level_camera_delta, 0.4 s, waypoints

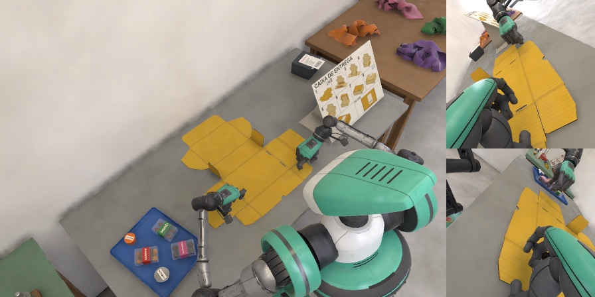R 262 1360 961, -11 99 -9, -79 -14 -60, 30, tips 16 16 107, 16 78 108, 6 44 74, -10 40 66, -21 39 59. L -44 1321 760, 12 98 13, -70 18 -69, 29, tips 16 -16 107, 16 -78 107, 6 -43 74, -10 -40 66, -22 -39 60. Base. Camera 1378, -6 78 62, 100 7 0

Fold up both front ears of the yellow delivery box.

R502501512500497499500t500500500i500500500m500500500r500500500l500500500 L529546465497502502500t500500500i500499501m501500499r500500500l500500500 B500500500
